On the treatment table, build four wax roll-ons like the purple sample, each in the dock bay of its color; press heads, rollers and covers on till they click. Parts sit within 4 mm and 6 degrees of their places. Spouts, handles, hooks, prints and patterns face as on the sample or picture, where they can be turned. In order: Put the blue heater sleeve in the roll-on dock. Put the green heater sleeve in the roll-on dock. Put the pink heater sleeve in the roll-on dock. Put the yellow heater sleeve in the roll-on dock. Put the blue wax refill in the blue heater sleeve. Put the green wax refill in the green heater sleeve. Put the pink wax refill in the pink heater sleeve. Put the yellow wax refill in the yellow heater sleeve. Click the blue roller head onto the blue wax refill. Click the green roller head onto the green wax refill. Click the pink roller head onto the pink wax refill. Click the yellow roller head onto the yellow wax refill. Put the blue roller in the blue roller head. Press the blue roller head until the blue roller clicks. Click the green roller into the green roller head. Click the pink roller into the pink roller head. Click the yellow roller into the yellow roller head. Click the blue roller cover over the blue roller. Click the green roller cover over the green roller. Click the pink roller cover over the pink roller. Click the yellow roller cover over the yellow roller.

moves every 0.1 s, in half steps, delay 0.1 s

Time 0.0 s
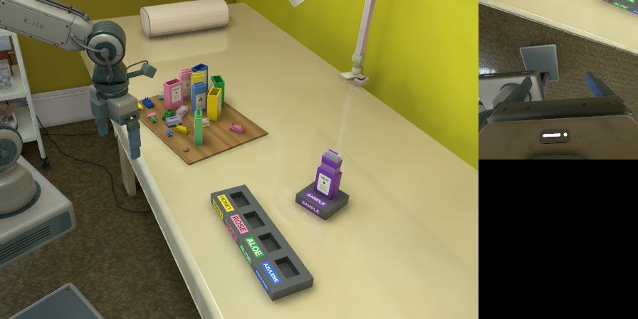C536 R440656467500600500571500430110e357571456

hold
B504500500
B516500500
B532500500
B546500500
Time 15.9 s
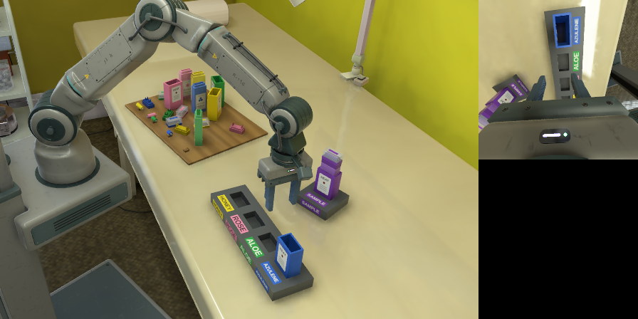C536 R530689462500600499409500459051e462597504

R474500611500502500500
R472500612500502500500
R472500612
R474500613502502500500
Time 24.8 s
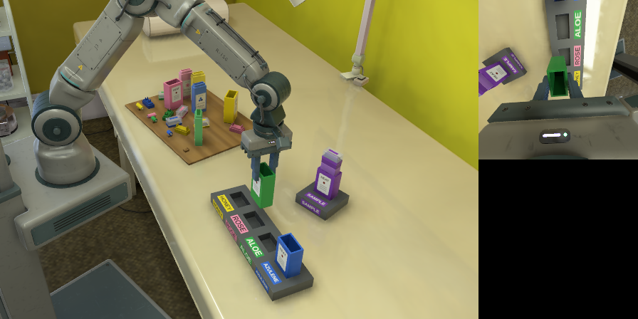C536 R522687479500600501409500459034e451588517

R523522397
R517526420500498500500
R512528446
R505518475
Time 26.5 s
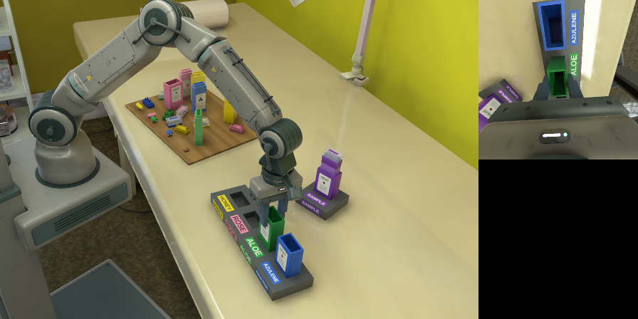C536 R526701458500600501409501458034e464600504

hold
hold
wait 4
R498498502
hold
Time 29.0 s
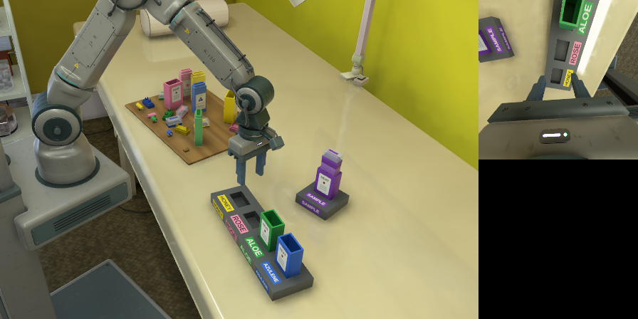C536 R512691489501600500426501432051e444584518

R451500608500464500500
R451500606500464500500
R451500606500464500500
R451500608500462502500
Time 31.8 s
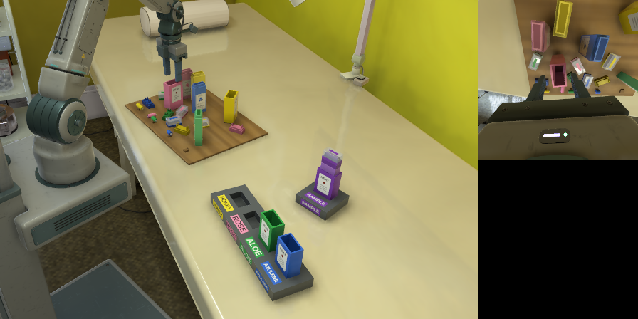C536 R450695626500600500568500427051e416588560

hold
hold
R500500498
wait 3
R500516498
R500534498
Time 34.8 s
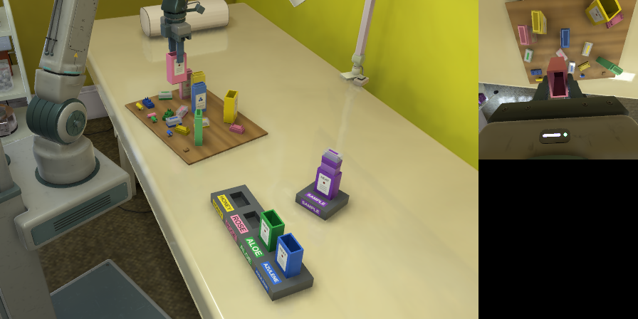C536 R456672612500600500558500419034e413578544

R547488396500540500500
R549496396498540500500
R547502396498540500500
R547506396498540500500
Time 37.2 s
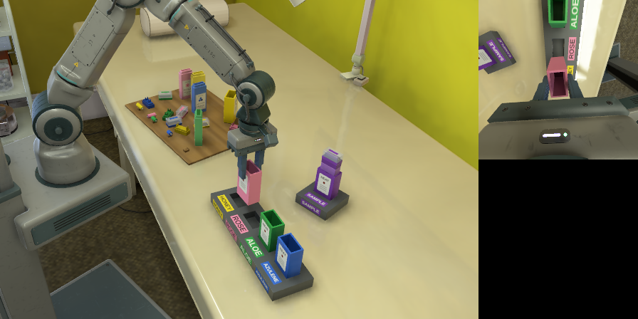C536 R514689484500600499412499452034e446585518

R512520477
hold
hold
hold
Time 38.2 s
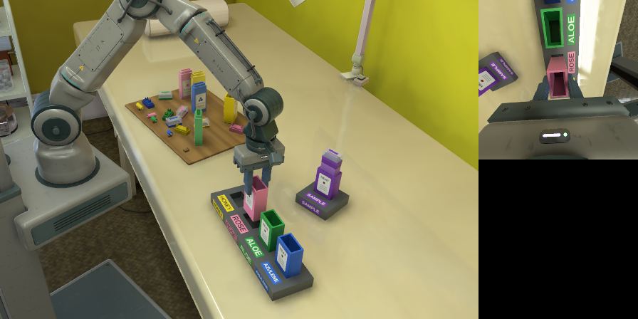C536 R517693477500600499409499458034e452589516

R500500500
hold
R500506500
R502516498
R502522498
R502522498
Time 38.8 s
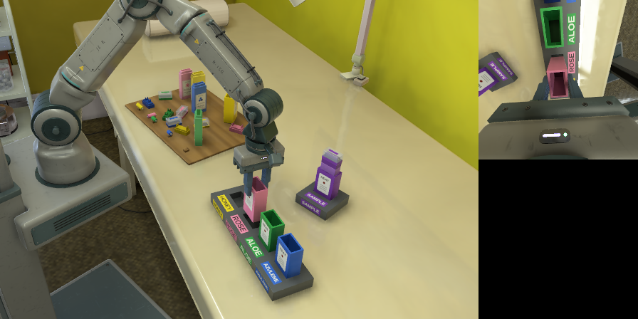C536 R517695477500600499409499458034e453590516

R500522500
R498524500
R500524500
R500524500
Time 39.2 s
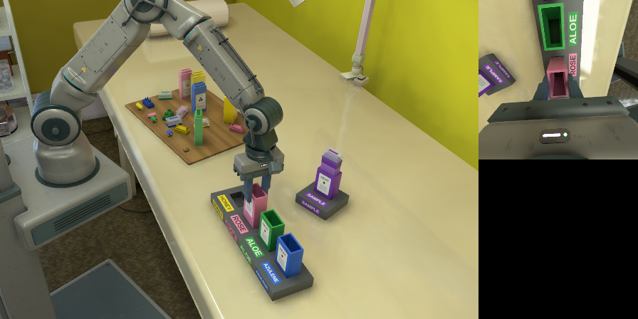C536 R517700477500600500409499458034e455592516

R500518500
R500510500
hold
hold
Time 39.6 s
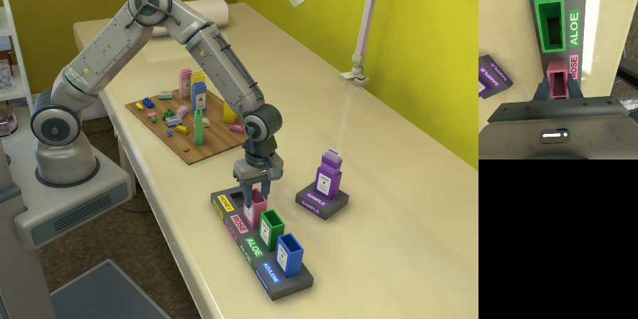C536 R517703477500600499409499458034e457593515

R500502500500500500517
hold
hold
hold
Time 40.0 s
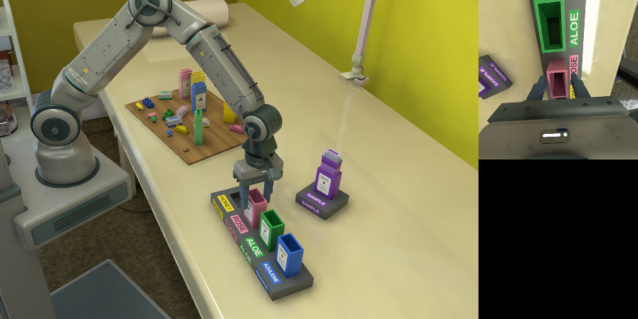C536 R517704477499600499409499458051e457593515

R500484500
R500460500
R498438514500496498500
R490428539500486500500
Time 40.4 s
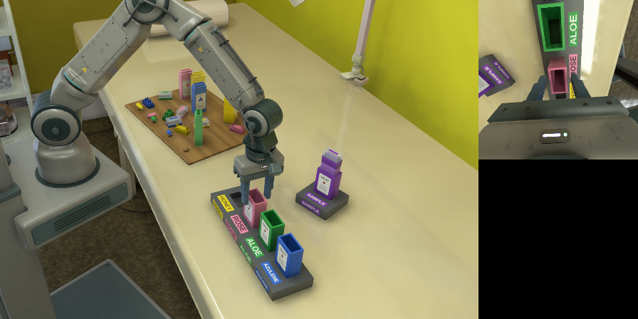C536 R517698477500600499409499458051e455592515

R485440564500476500500
R480468579500466500500
R481492581500462502500
R482500576500460502500
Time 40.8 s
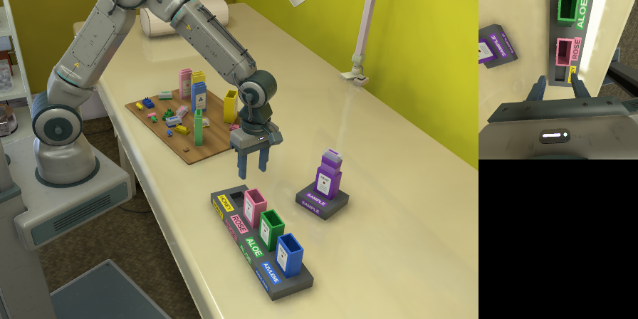C536 R514689490500600499419500441051e445585519

R484500574500460500500
R484500572500458500500
R484500572500460500500
R484502572500460500500
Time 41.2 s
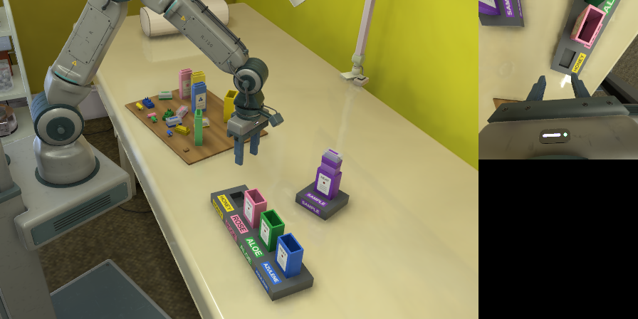C536 R511689506500600499440499420051e440582522

R482502572500460502500
R483500570500460502500
R484500572500460500500
R484502572500458500500
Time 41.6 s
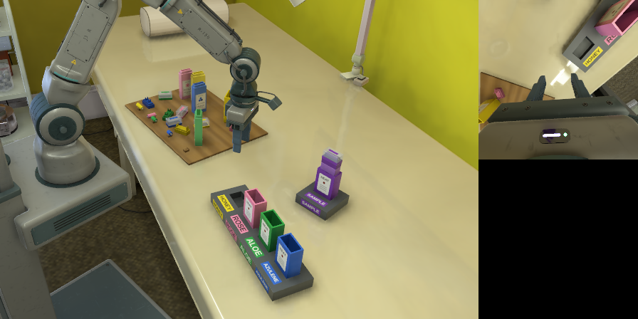C536 R508689520500600499465499406051e436580525

R482502572500458500500
R483502570500460500500
R484500572502460500500
R484500572502460502500
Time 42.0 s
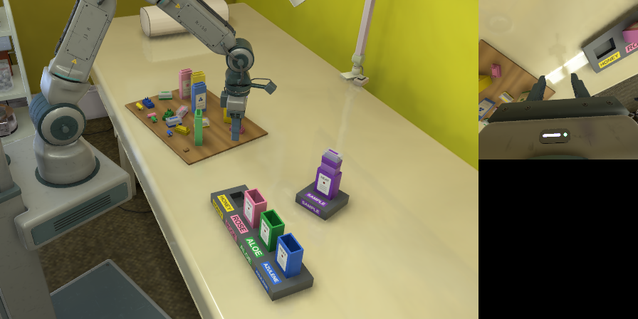C536 R504689535500600499494499400051e433579528

R484502572500460502500
R483504570500460500500
R484502572500460500500
R483502570500460500500
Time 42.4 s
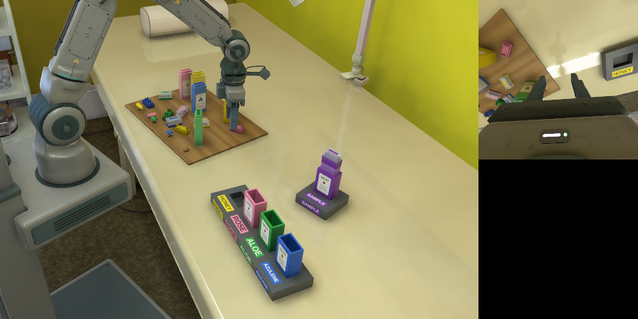C536 R501690550500600500523500403051e432580531

R484502572500460500500
R484502572500460500500
R484502572500460500500
R484504572500460500500
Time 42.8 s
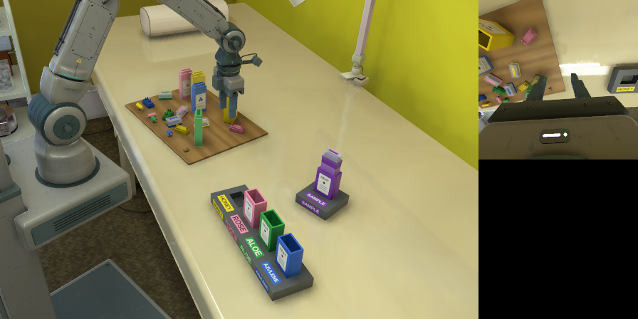C536 R497690565500600499550499413051e431581535

R484504572502460500500
R484502572502460500500
R483502570500460500500
R482502572500458500500
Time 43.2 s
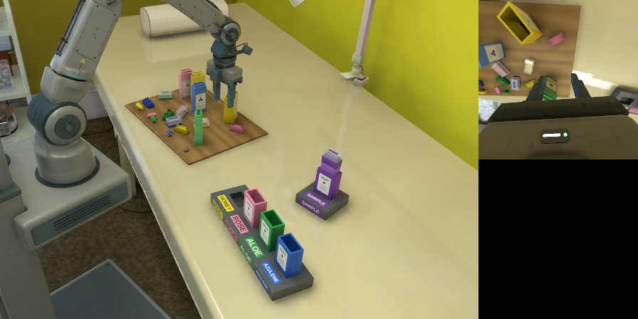C536 R494691580500600500573500431051e432583540

R484502572500460500500
R483504570500460500500
R482504574500460500500
R481506583500460500500
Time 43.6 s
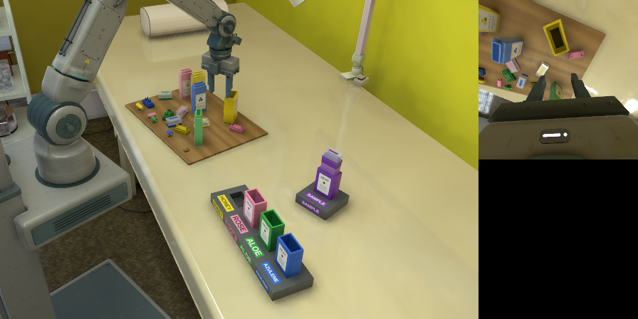C536 R491691595500600499589500455051e434586545

R483510580500464500500
R485520566500474500500
R490520541502484500500
hold
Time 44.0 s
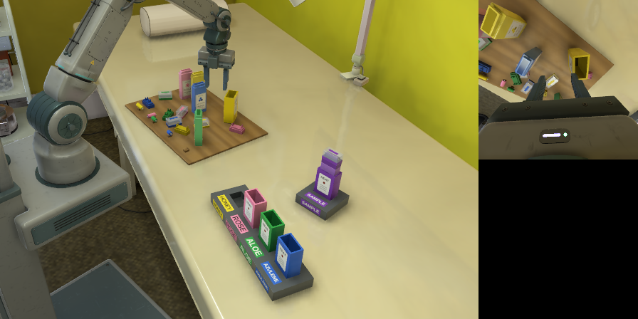C536 R487694610500600499597500476051e436591552

R498502504
hold
hold
R506480497
R515464494
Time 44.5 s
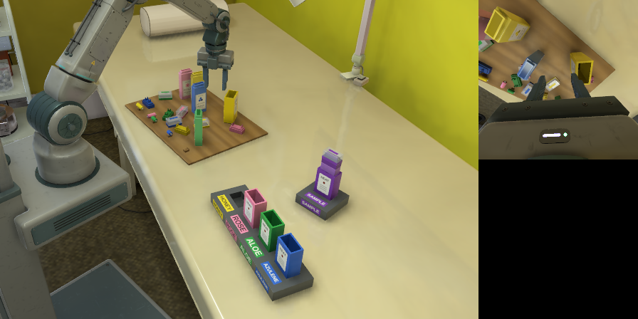C536 R487695611500600500598500478051e436592554

R547472489500502500500
R571498484498504500500
R567522485
R541530491500502500500
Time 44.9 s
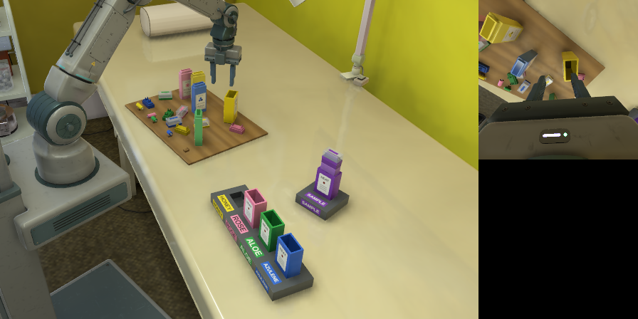C536 R495691609500600500597500477051e439594553

R516520496
hold
hold
hold
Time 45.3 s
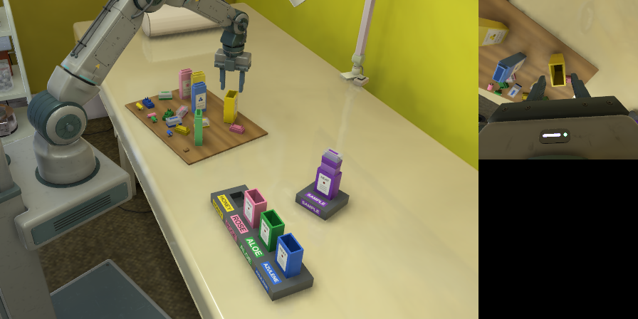C536 R501695608500600500597500476051e443597553

R500518500
R498534500
R498544500
R500538502
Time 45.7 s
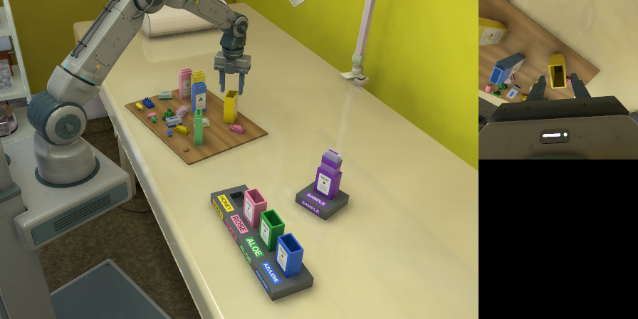C536 R501698608500600500597500476051e444598554

R500526500
R500516500
hold
hold
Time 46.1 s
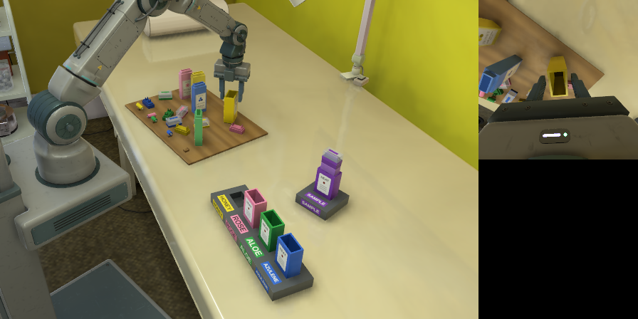C536 R501704608500600500597500476051e446600556

R500498500500500500480
hold
hold
hold
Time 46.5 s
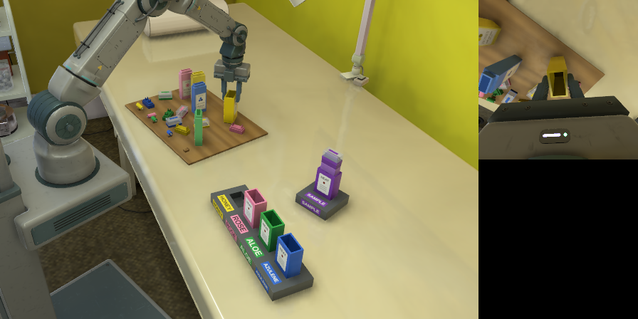C536 R500704608500600500597500476034e446601556

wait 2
R500478498
R500454496
R500428484500498500500
R502420466500496500500
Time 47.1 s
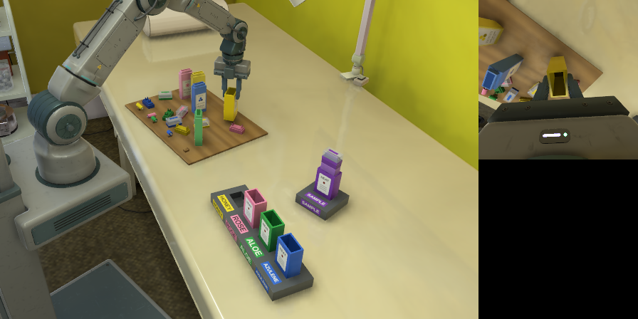C536 R501700608500600500597500476034e444599555

R507440433500490500500
R508470405500486500500
R508494390500482500500
R508498388500480500500
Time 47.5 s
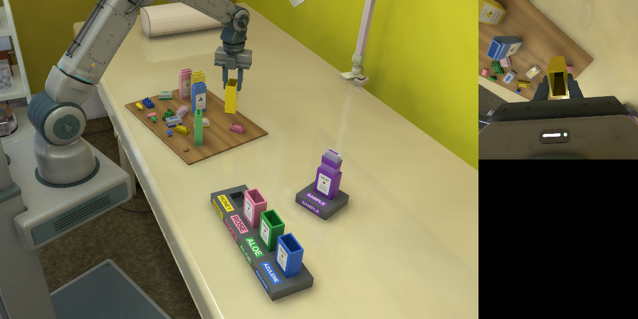C536 R501688595500600500598500482034e441590545

R508500388500480500500
R508500388500480500500
R508502388498480500500
R508502388498480500500
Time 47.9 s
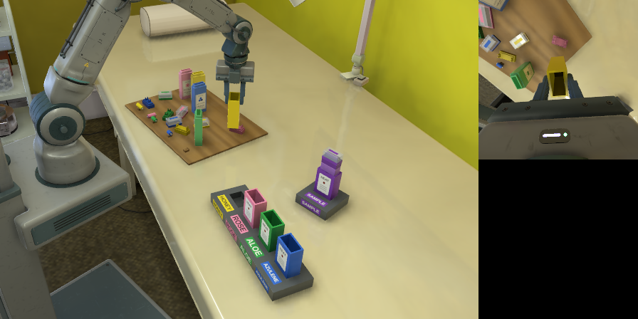C536 R503688572500600500600500496034e439584532

R508502388498480500500
R508502388500480500500
R508502388500480500500
R508502388500480500500
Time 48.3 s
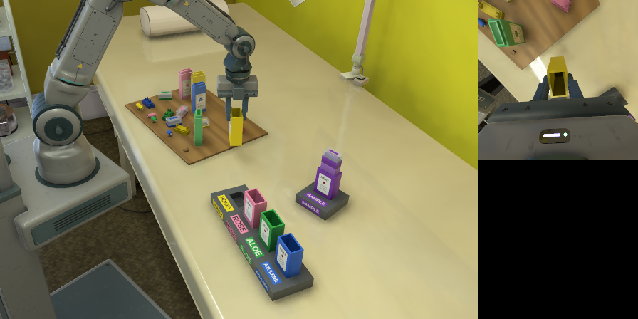C536 R504689549501600500599499511034e437580522

R508502388498478500500
R508502388498478500500
R508504388498480500500
R508504388500480500500
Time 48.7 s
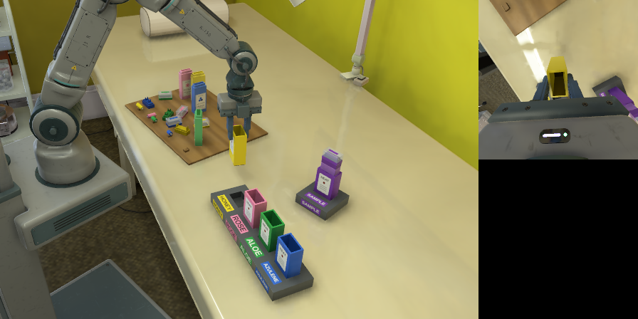C536 R506689526500600500596500526034e436578513

R508506390500482500500
R507508397500484500500
R505514419498488500500
R504520445498492500500
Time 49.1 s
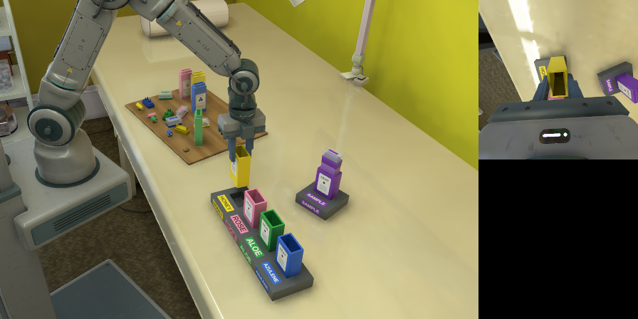C536 R507691504500600500592500539034e437579504

R503516474
hold
R500498500
hold
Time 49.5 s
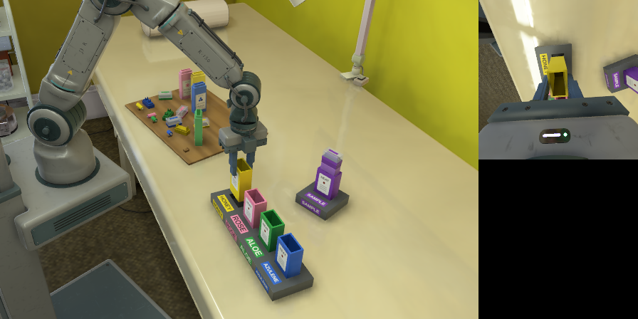C536 R508694496500600500591500542034e439580502

R500500502
R500508504
R500518504500498500500
R500520504
